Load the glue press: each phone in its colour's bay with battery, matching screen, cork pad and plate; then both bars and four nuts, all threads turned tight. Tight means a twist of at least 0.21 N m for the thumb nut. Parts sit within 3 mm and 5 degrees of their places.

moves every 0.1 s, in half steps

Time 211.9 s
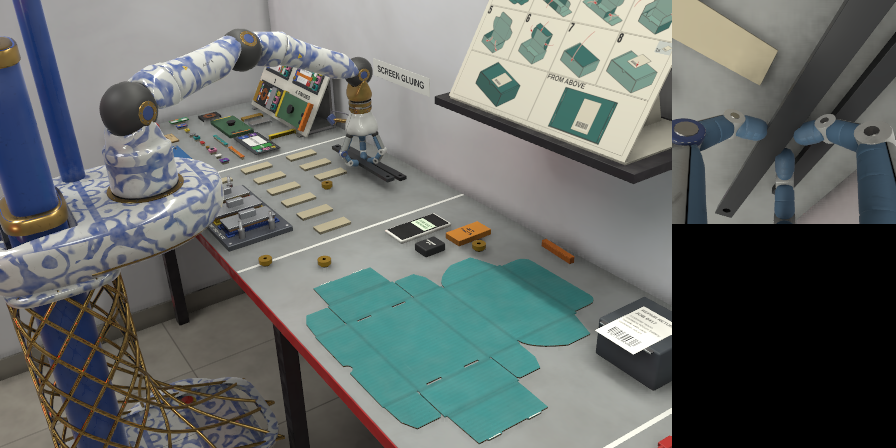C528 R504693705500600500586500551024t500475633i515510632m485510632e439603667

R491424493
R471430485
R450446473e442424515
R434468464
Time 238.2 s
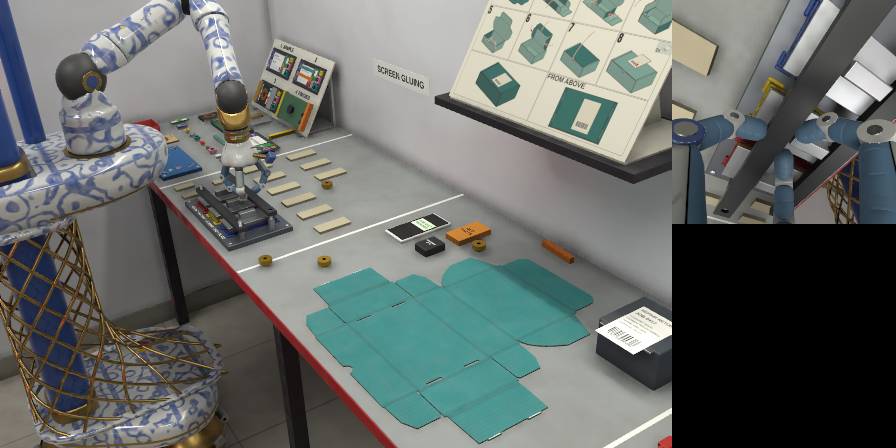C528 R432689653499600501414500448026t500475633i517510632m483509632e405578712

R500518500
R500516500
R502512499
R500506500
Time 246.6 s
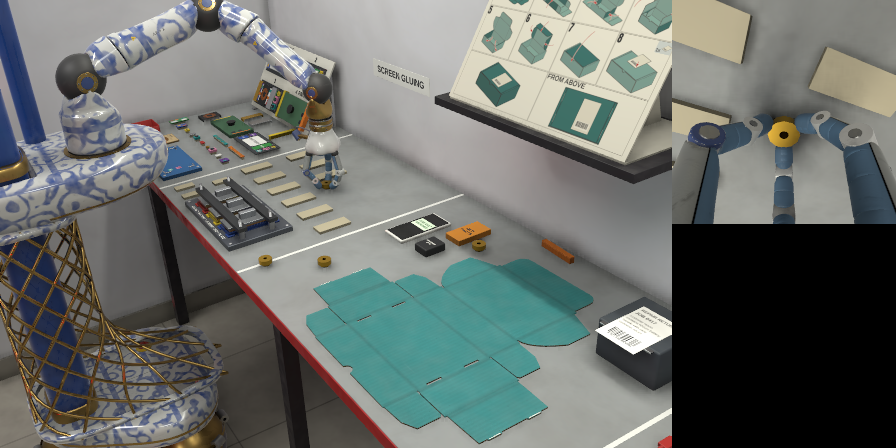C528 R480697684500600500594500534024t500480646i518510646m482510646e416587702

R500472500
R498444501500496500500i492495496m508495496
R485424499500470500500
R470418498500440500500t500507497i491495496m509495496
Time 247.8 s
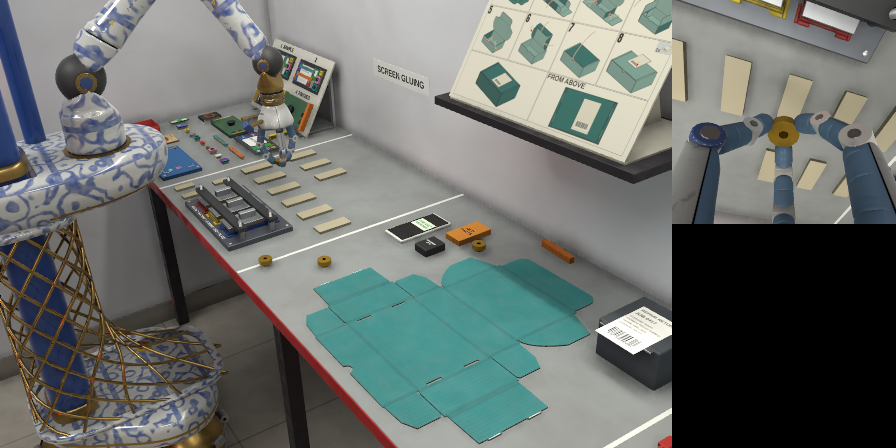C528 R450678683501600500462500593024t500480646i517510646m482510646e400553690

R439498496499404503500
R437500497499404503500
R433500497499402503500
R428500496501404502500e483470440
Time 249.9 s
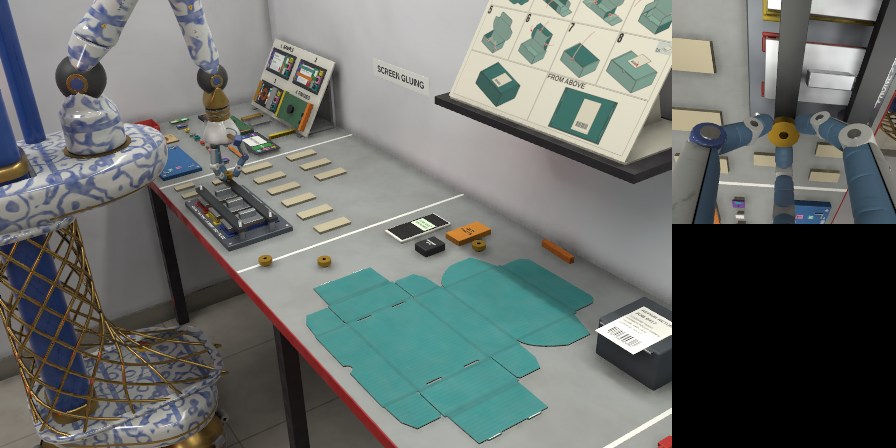C528 R417685681500600501400500490024t500480646i517510646m483510646e395544671

R499500498500548500500
R499500498500588500500
R499500498500606500500
R499500498500610500500
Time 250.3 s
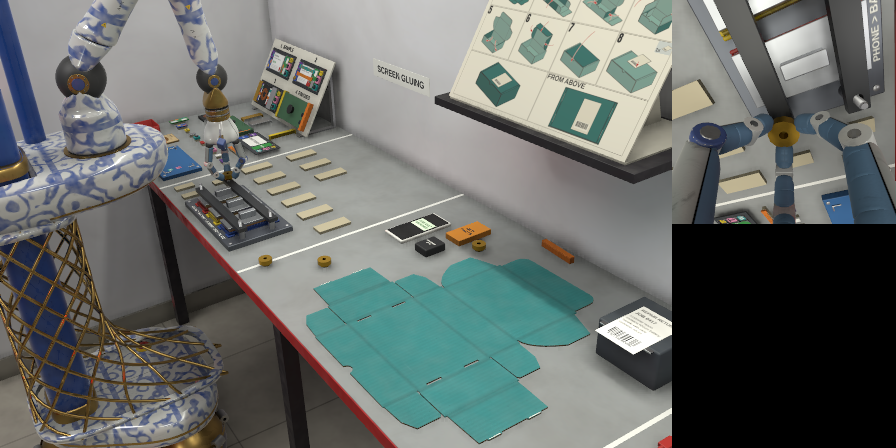C528 R417685681500600501410500544024t500480646i517510646m483510646e395544673

R499500498498610501500
R499500498498612501500
R499500498499612498500
R499500498499612498500
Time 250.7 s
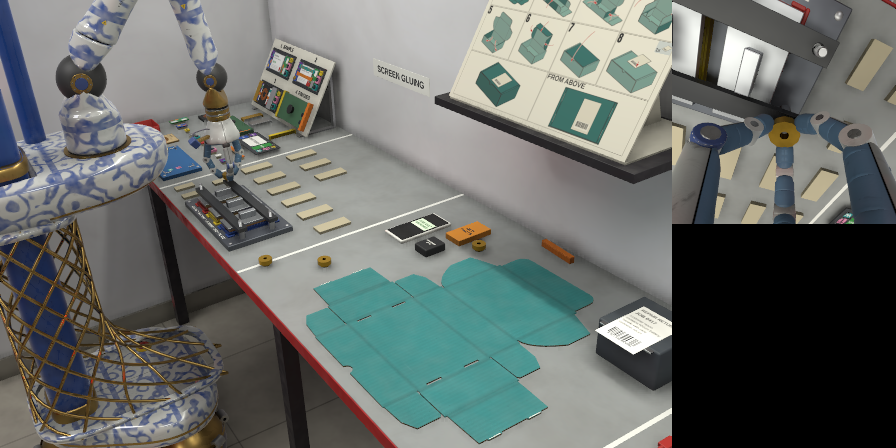C528 R417685681501600500472501596024t500481646i517510646m483511646e393544679

R499500498500612500500
R499500498500612500500i491494496m510492495
R499500498500610500500
R498500501500610500500
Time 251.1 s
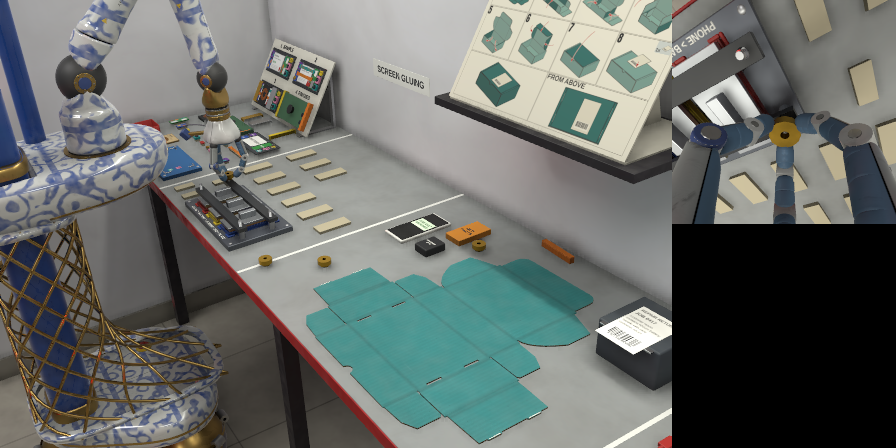C528 R417685681500600499553501585024t500481646i518510646m483511646e392545685

R498500501500610500500
R500500500500612500500
R500500500500610500500e489510540
R500500500499610498500i489494495
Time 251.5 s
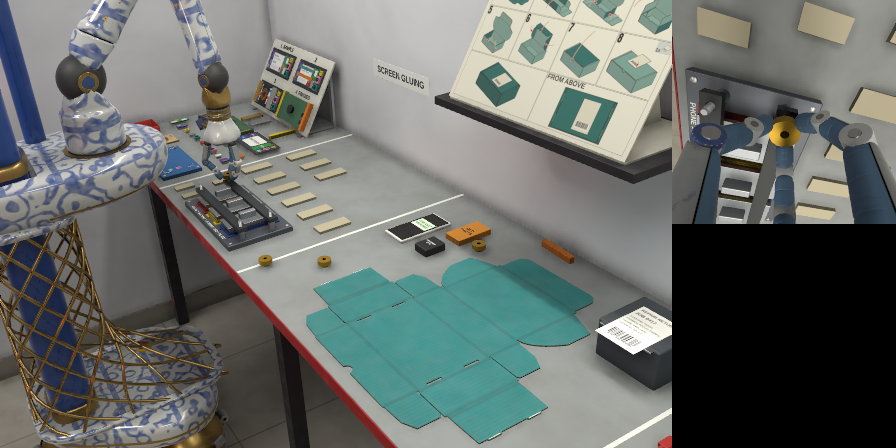C528 R417685681499600499599501517024t500481646i518510646m483510646e390546692

R500500500499610498500
R500500500500610500500
R500500500500608500500
R500500500499608498500e489516540
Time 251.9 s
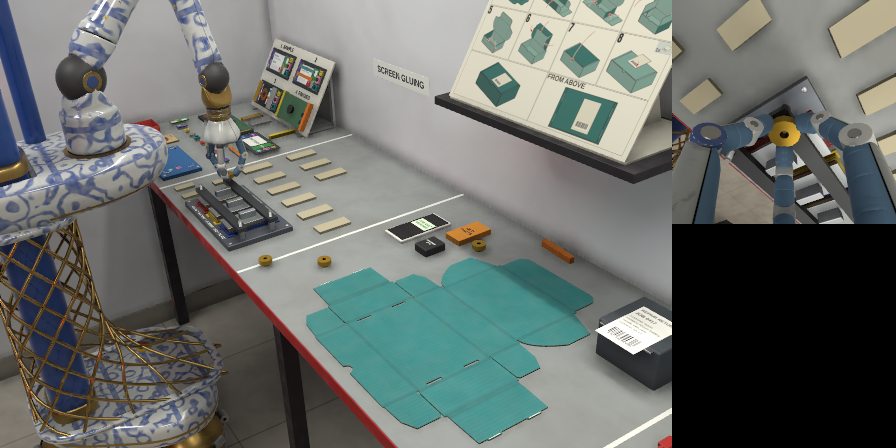C528 R417685681499600499578501438024t500480646i518510646m483510646e388549700

R500500500499610498500
R500500500500610500500
R499500498500610500500
R500500500500610500500
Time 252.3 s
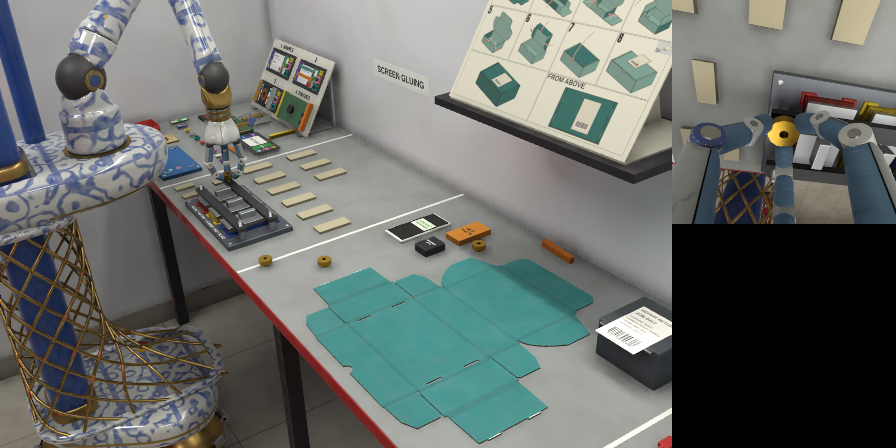C528 R417685681499600500506500400024t500480646i518509646m483510646e386552708

R500500500499610498500t500508496i490496495e490520531
R501502497499610498500t500506497i492497496m507495496
R499500498500610500500t500502499i497499499m503498499
R499500498500602500500t500499500i501500500m500501500
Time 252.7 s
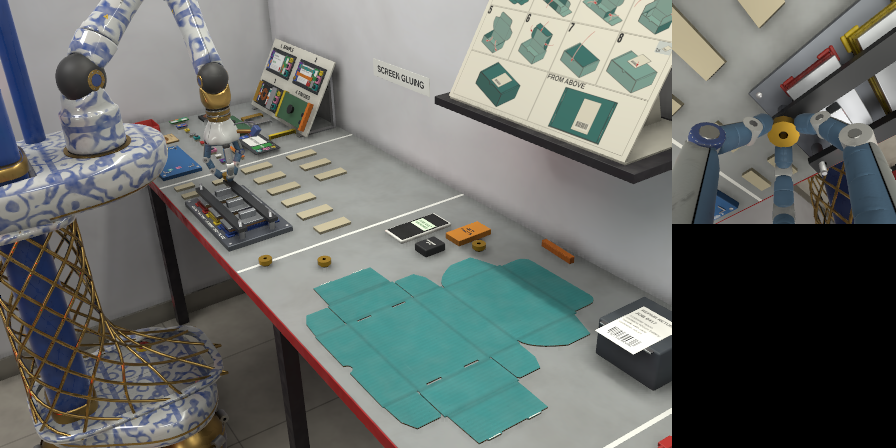C528 R417685681499600501430500429024t500479646i517510646m482510646e384556713

R500500500500564500500t500499500i502501500m499501500
Rt500498500i502501500m499501500
Rt500498500i502501500m498501500
Rt500496500i504502500m496502500
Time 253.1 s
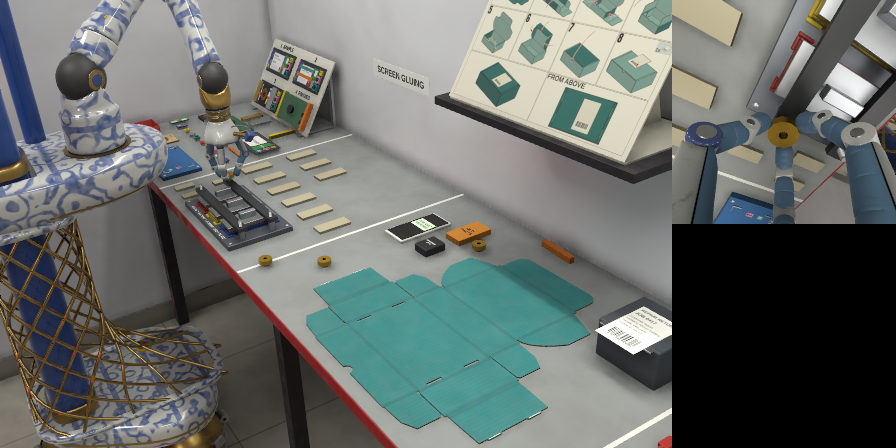C528 R417685681500600501413500451029t500477646i520510646m481511647e384557715

Rt500497500
R500500500498492501500e498506505
R500500500498452501500i501501500e499500498
R500498500500408500500
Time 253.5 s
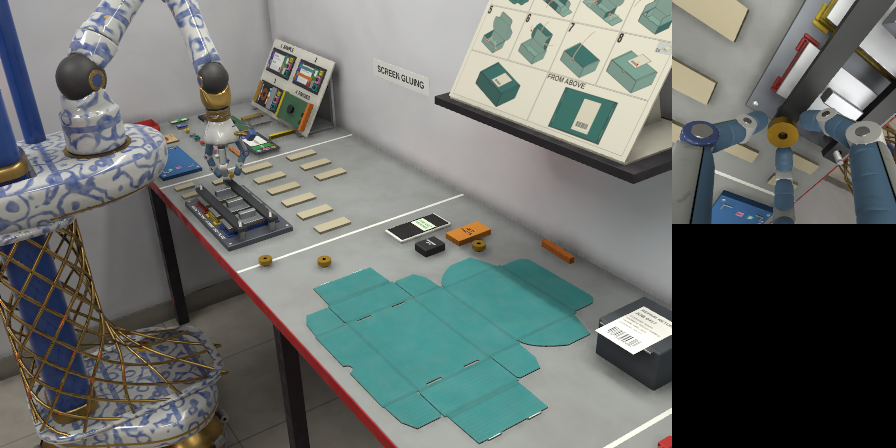C528 R417685681499600500421500438036t500474646i523512646m477513647e384557715

R499498498500386500500
R500500500500384500500e506484476
R500500500500384500500
R500500500498384501500
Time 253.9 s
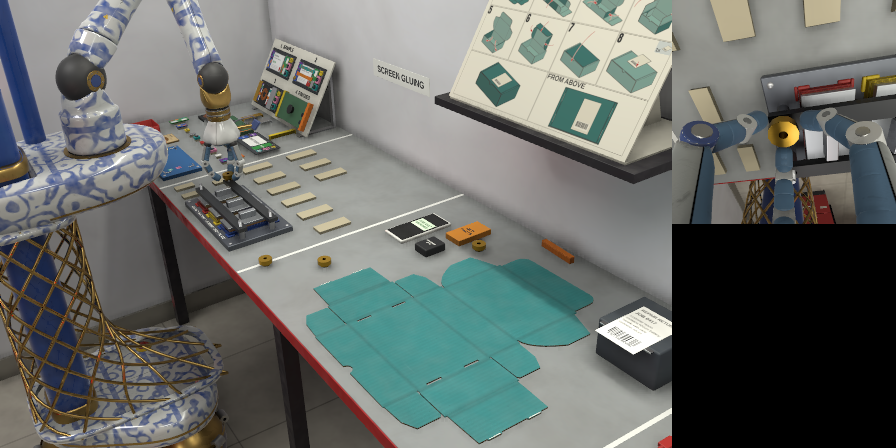C528 R417685681500600500496500400036t500474646i523512646m477513647e385553709

R500498500498384501500
R500498500500384500500
R502500499500384500500e511484464
R502500499500386500500
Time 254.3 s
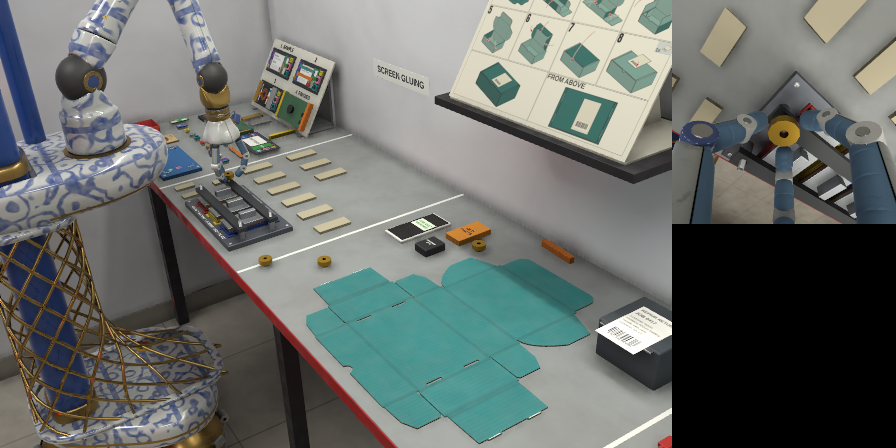C528 R417685681500600499568499426036t500474646i523512646m477513647e387549701

R500500500498384501500
R499500498498384501500
R499500498498384501500
R500498500500386500500
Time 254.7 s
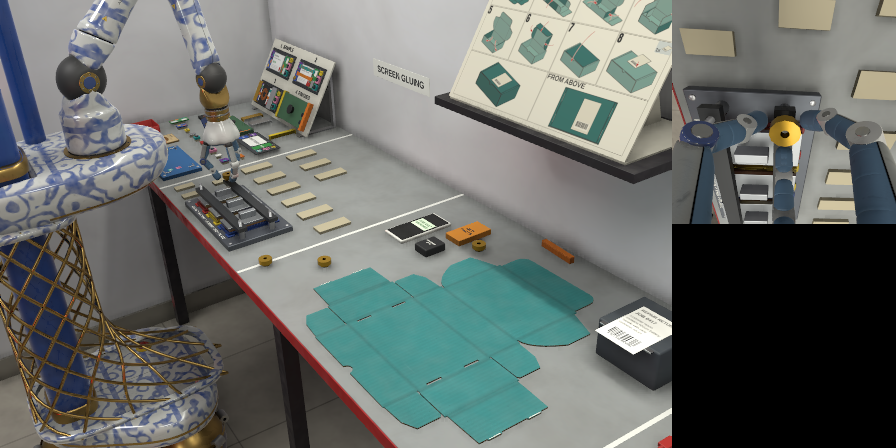C528 R417685681501600499599499517036t500474646i523512646m477513647e390546692

R500500500501386502500
R500500500498386501500
R500500500498386501500
R500500500500384500500
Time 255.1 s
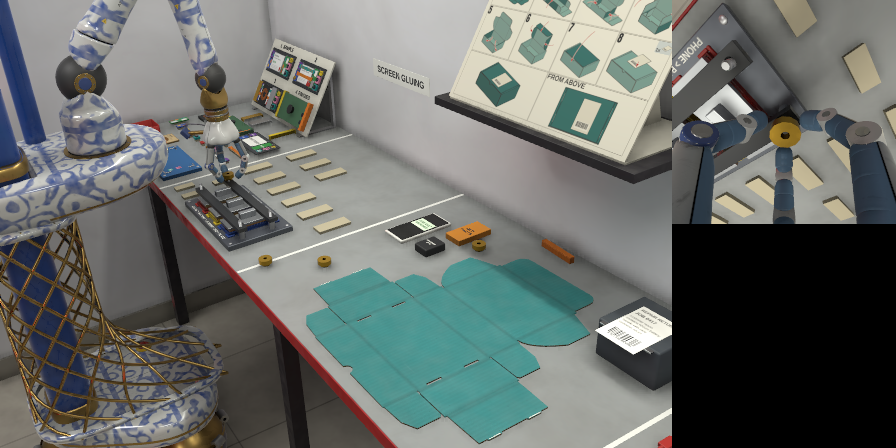C528 R417685681502600499550500587036t500474646i523512646m477513647e392544683

R500500500500384500500i500501500e508498474
R500498500498384501500
R500498500498384501500
R502500499500386500500
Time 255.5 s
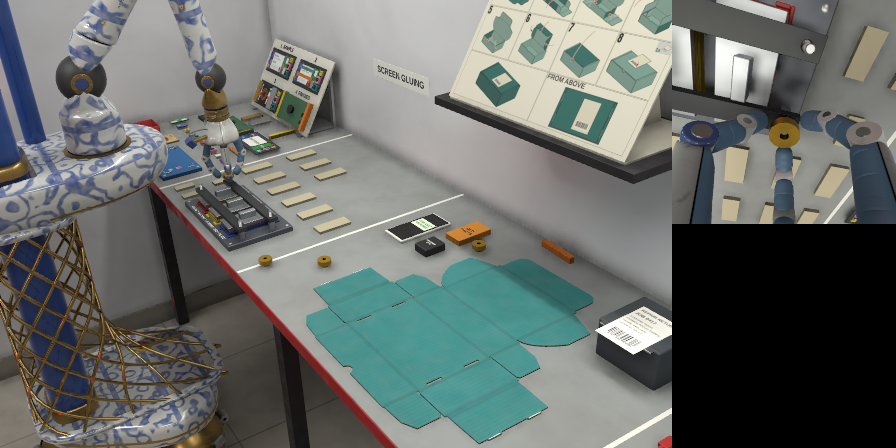C528 R417685681501600501464500593036t500474646i523513646m477513647e394544677

R500500500500384500500
R498500501498384501500t500502500i499499500m503498500
R500500500498386501500t500505500i497498500m504497500
R502500499500394500500m504497500
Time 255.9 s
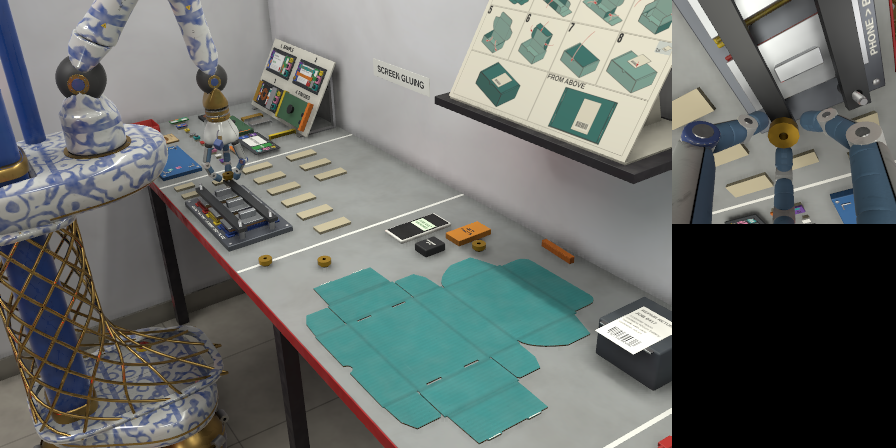C528 R417685681500600501405500532033t500476646i522513646m479512647e395544672

R499500498500434500500t500505500i497498500m505497500
R497500499500480500500t500504500i497498500m501500499
R500500500500498500500i497498500m501500499
Rt500499500i497498500
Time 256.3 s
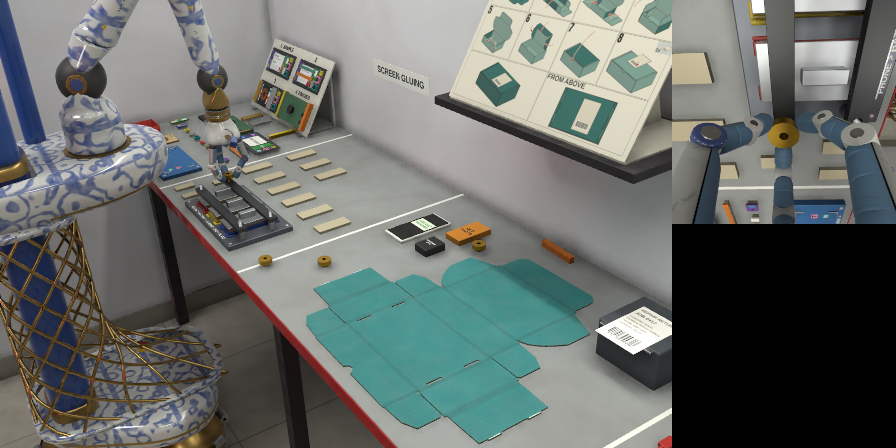C528 R417685681500600501400500502027t500480647i519511646m480511647e396544670

R500500500500508500500t500503499i497498499m506497498
R498500501500550500500t500506497i494496497m511494496
R500500500500594500500t500507497m510494496
R500498500500612500500t500507497i493497496
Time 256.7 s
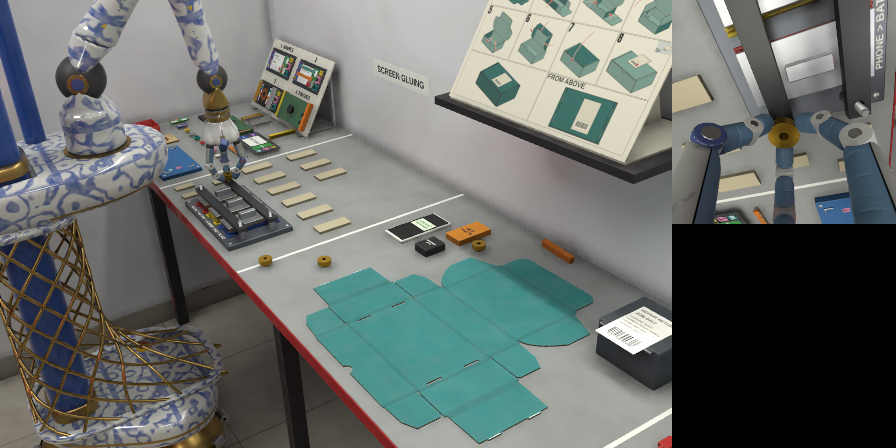C528 R417685681500600501407500538024t500481646i518510646m482511646e395544672

R499498498502616499500t500507497i492497496m509492496e491498533
R499500498499614498500t500508497i491496496m510491495
R500498500499616498500i491496496
R500498500500616500500i491495496
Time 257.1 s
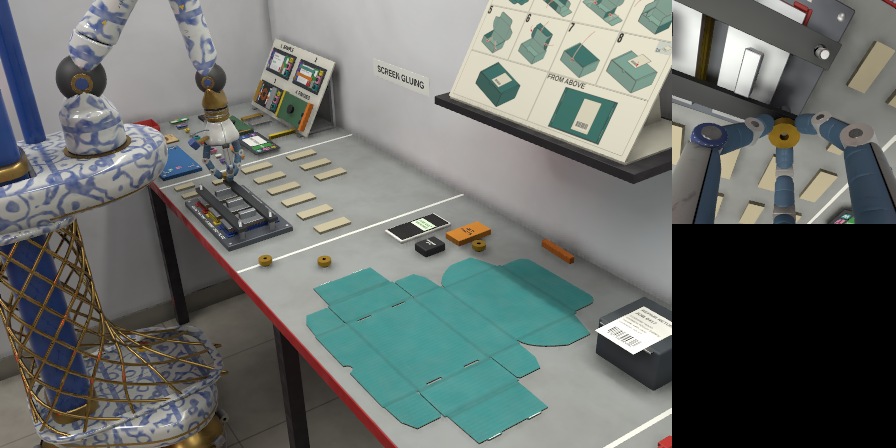C528 R417685681502600500472501596024t500481646i517510646m482511647e393544679

R502498499500614500500
R502498499500614500500
R499498498502616499500
R499500498499616498500
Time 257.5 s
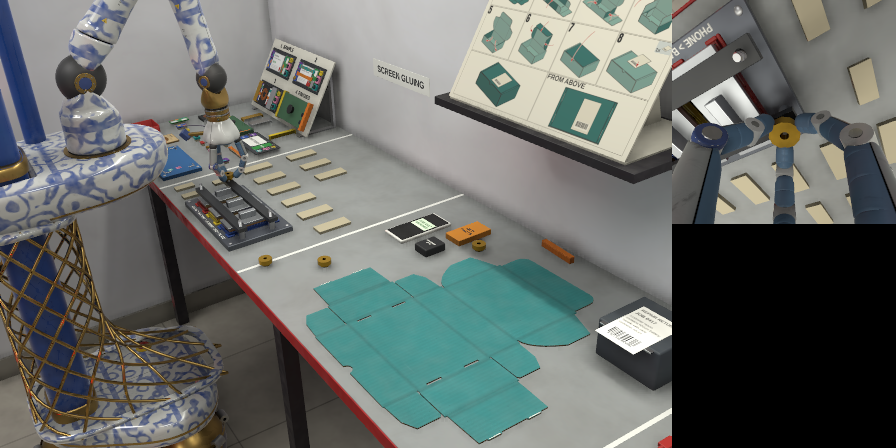C528 R417685681501600499556500583024t500481646i518510646m483511647e392545686

R500500500500614500500
R500498500500614500500i489496495m509490495
R501498497500616500500
R499500498499616498500
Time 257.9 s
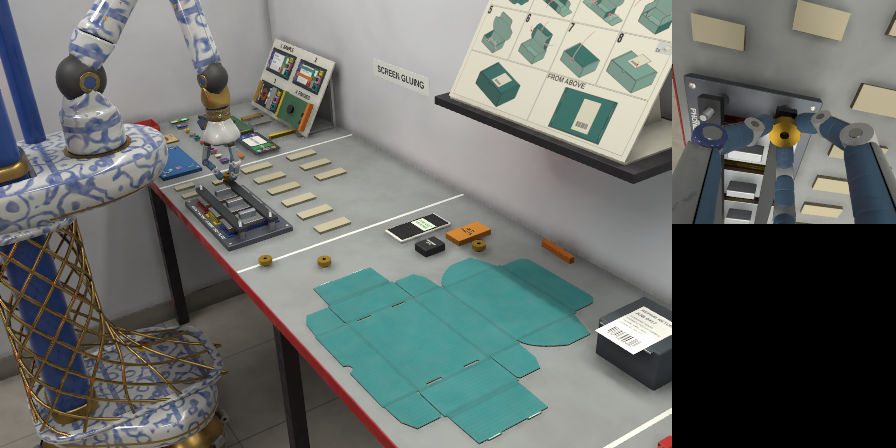C528 R417685681500600498600500510024t500481647i518510646m483511646e390547695

R499500498499616498500
R499498498500614500500e487518545
R499498498500614500500
R499500498499614498500t500509496m508490495
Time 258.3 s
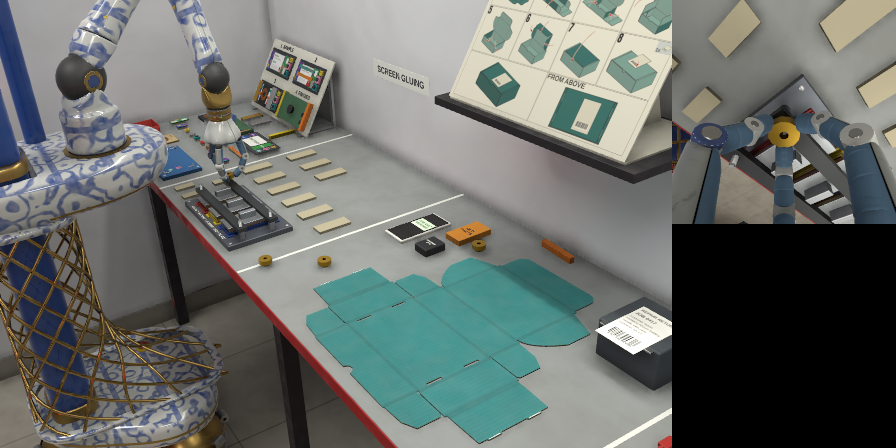C528 R417685681499600499571500429024t500480647i518510646m483510647e387551704

R499500498499616498500
R499498498500616500500
R499500498500616500500e491520533
R499500498499616498500
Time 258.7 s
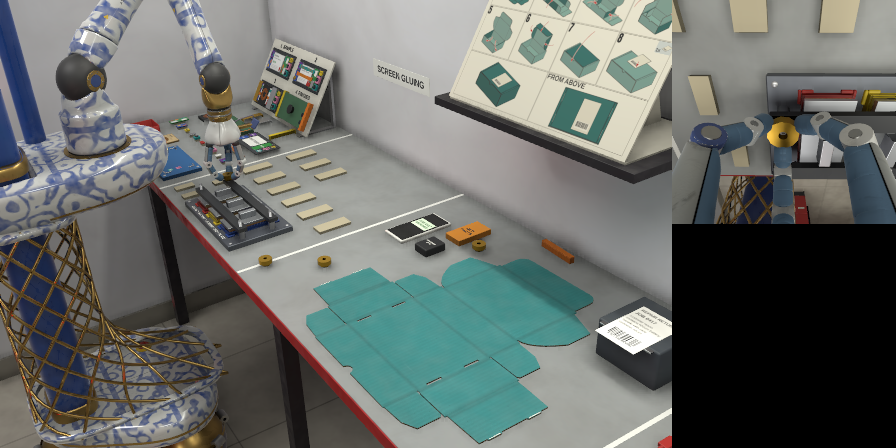C528 R417685681498600500490500401024t500480647i516510645m482509647e385555711

R497498499499616498500t500507497i494497497m507494496
R497498499500616500500t500502499i498499499m503498499e492518526
R499500498500606500500t500499500i501500500m500501500
R500500500500566500500t500499500i501501500m499501500
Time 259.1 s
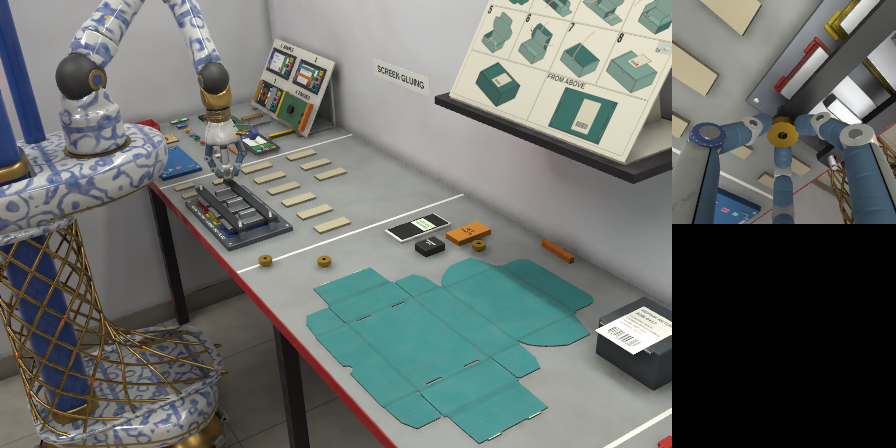C528 R417685681499600501418500443025t500479647i517510645m481510647e384558716

R500498500500522500500t500498500i502501500m498501500
Rt500498500i502501500m498500500
Rt500495499i504502500m496501499
R500500500500500500500t500496500i503502501m497502500
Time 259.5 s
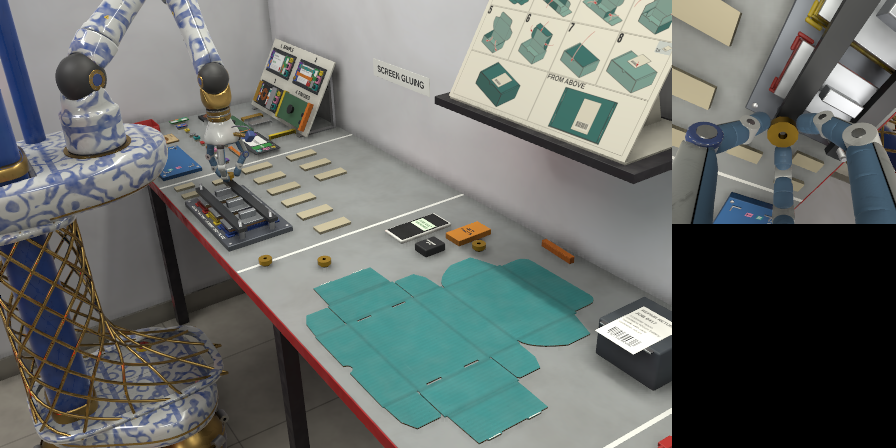C528 R417685681499600501413500451031t500476647i519512646m479511647e384558717

R500500500500498500500i503501501m498502500
R500500500500464500500i502501501
R500500500500418500500e503490486
R500500500500392500500
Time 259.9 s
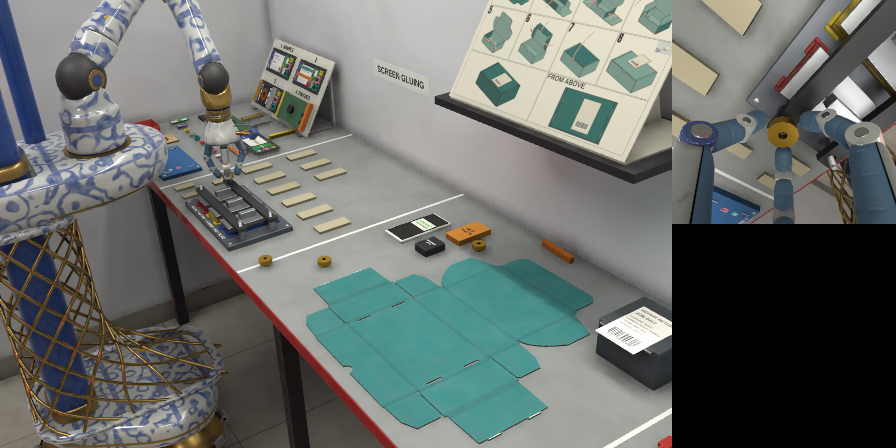C528 R417685681499600500431500427036t500473647i522513646m477513647e384557715

R500500500500384500500i501500500
R500498500500384500500e505482477
R499498498498384501500
R500500500498384501500
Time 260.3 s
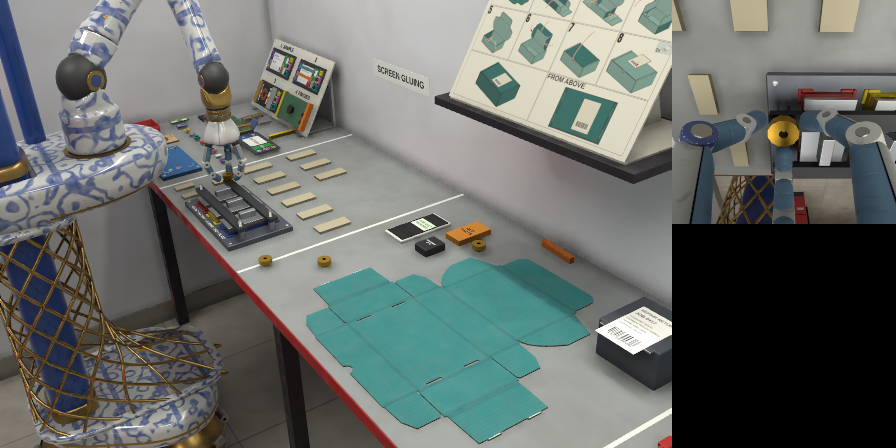C528 R417685681499600499512499401037t500473647i523513647m477513647e385554710

R500500500500384500500
R500500500500384500500e511482464
R499500498500386500500
R500500500500384500500
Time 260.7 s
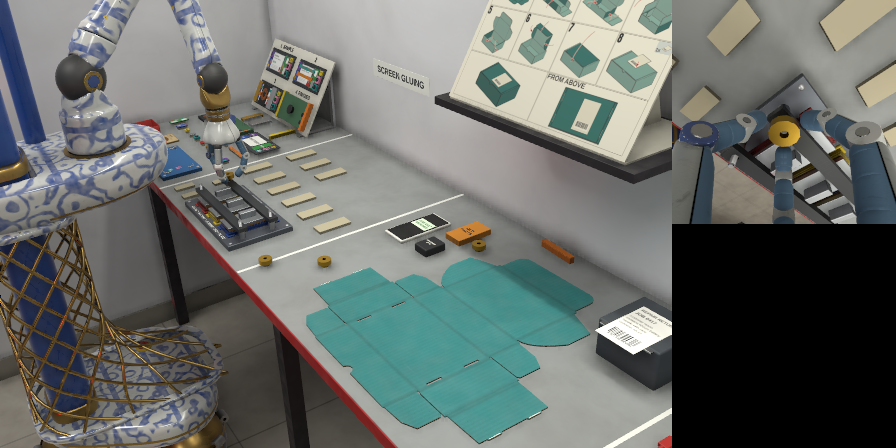C528 R417685681500600498585499447037t500473647i523513647m477513647e388549701

R500498500500386500500
R500498500498384501500
R500500500498384501500e511490464
R502500499498384501500
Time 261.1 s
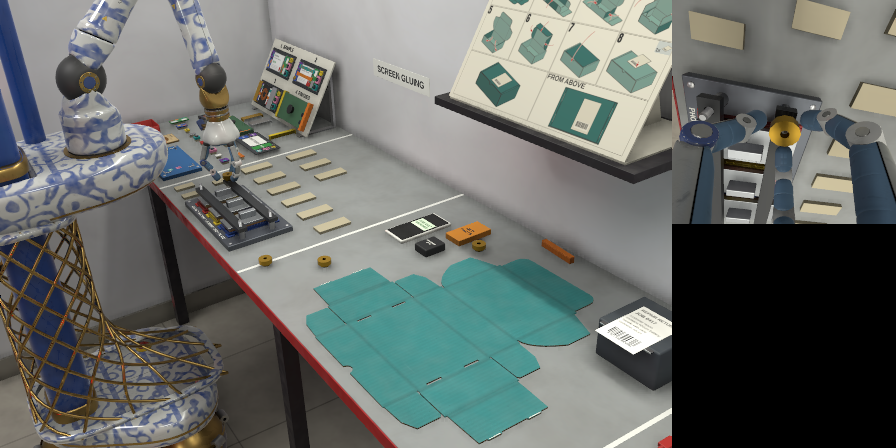C528 R417685681502600499595499532037t500473647i523513647m477513647e390546692

R499500498500384500500
R499500498500386500500
R500500500498386501500
R500500500498386501500
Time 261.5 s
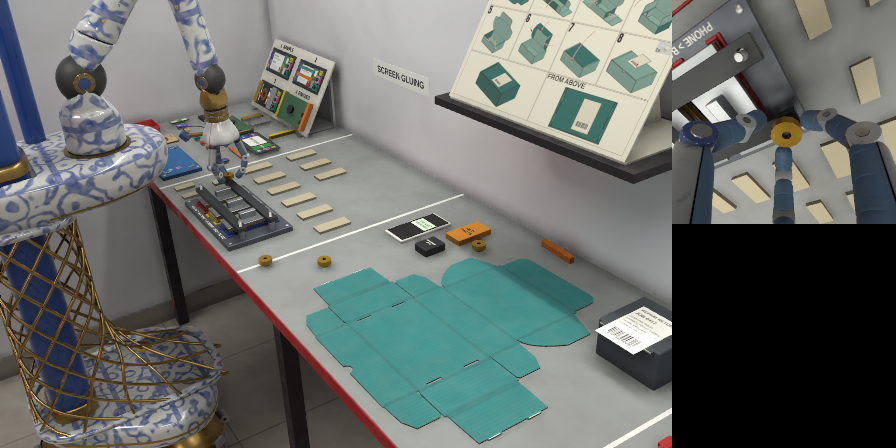C528 R417685681502600500536499593037t500473647i523513647m477513647e392545683

R500498500498384501500
R500498500500384500500
R500500500500386500500
R500500500498386501500e507500483
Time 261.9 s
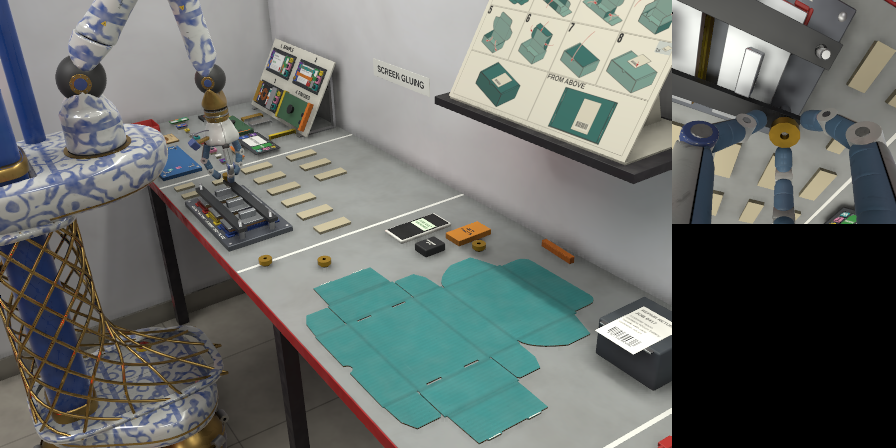C528 R417685681502600501451500587037t500473647i523513647m477513647e394544676

R500500500498384501500t500502500i499500500m502500500
R500500500498386501500t500506500i496498500m505498500
R499500498500388500500
R500500500500420500500t500506500i496498500m505497500
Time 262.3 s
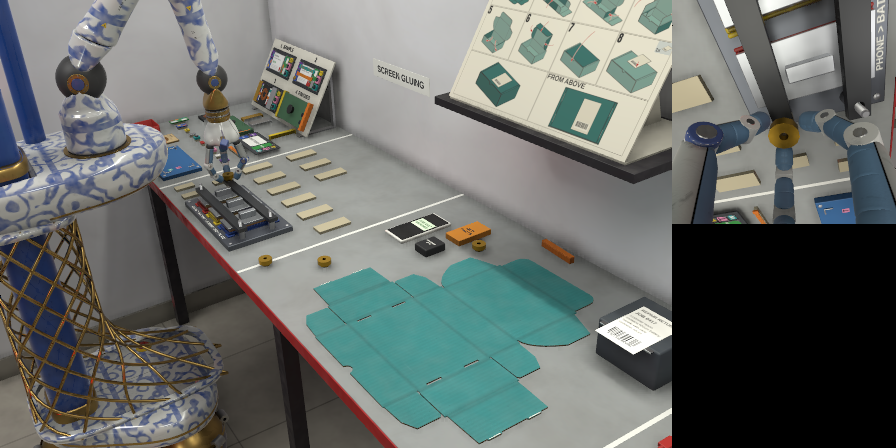C528 R417685681500600501401500517030t500478647i520512647m480512647e396544671

R500500500500468500500t500504500i496497500m504497500
Rt500502499i498499499m503498499
R499500498500500500500t500505497i495497497m507496496
Ri494497497m508496496
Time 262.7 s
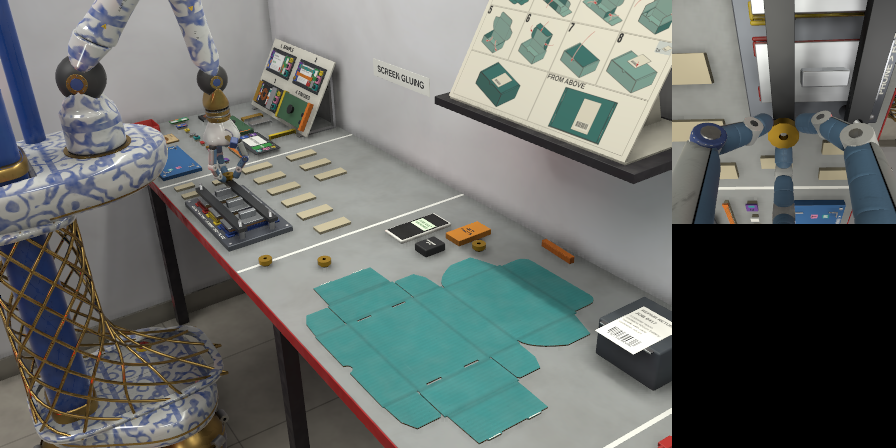C528 R417685681500600501400500502025t500480646i518510646m481510647e396544670

R500500500500502500500t500506497i494496497m509496495
R500498500500536500500
R500498500500584500500
R500498500500610500500i493498497m507494496
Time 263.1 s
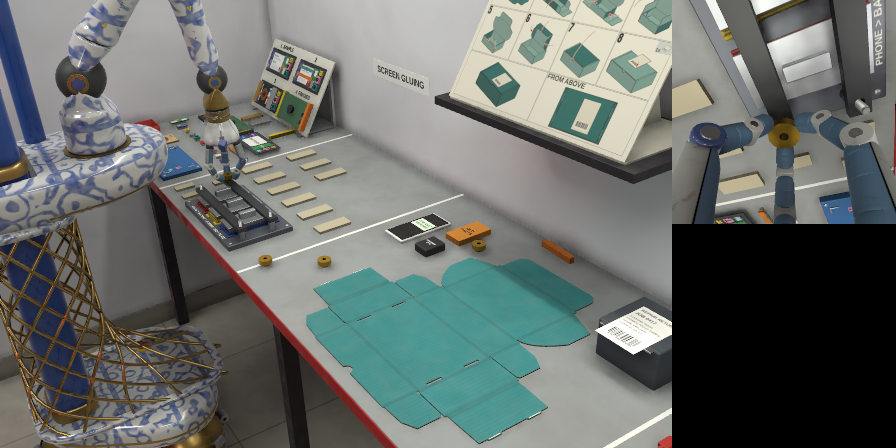C528 R417685681500600501409500542024t500481646i518509646m483511646e396544672

R499498498500616500500t500506498i492497497m508493496
R499498498499616498500t500507497i490497496m509492495
R500498500499614498500t500507497i490496496m510492495
R500498500500616500500
